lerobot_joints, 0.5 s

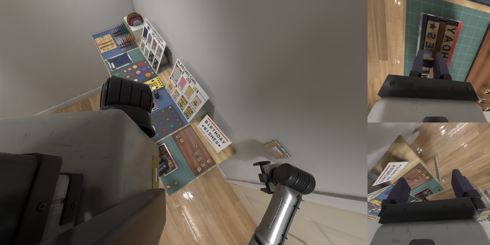R joints 48 6 -56 84 43 -107 58, 517 8 1169, 0 0 -100, 0 -100 0, 94. L joints -30 19 -49 102 -15 -94 -8, 7 158 885, -19 38 -90, 90 44 0, 25. Torso joints 732. Base. Head 85 68. Camera 165 57 1776, 3 37 -93, 100 -9 0
{"right_j1.pos": 47.7, "right_j2.pos": 6.3, "right_j3.pos": -56.1, "right_j4.pos": 84.4, "right_j5.pos": 43.1, "right_j6.pos": -106.6, "right_j7.pos": 57.7, "right_grip.pos": 100, "left_j1.pos": -29.6, "left_j2.pos": 19.4, "left_j3.pos": -49.3, "left_j4.pos": 102.1, "left_j5.pos": -14.9, "left_j6.pos": -94.1, "left_j7.pos": -8.2, "left_grip.pos": 27, "t1.pos": 732.2, "forward.pos": 0.0, "left.pos": 0.0, "turn_left.pos": 0.0, "pan.pos": 85.0, "tilt.pos": 67.9}

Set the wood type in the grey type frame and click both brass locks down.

{"right_j1.pos": 47.7, "right_j2.pos": 6.3, "right_j3.pos": -56.0, "right_j4.pos": 84.4, "right_j5.pos": 43.1, "right_j6.pos": -106.6, "right_j7.pos": 57.7, "right_grip.pos": 100, "left_j1.pos": -30.0, "left_j2.pos": 20.7, "left_j3.pos": -48.7, "left_j4.pos": 99.4, "left_j5.pos": -14.6, "left_j6.pos": -89.9, "left_j7.pos": -7.3, "left_grip.pos": 20, "t1.pos": 732.2, "forward.pos": -0.1, "left.pos": 0.2, "turn_left.pos": 0.0, "pan.pos": 85.0, "tilt.pos": 67.9}
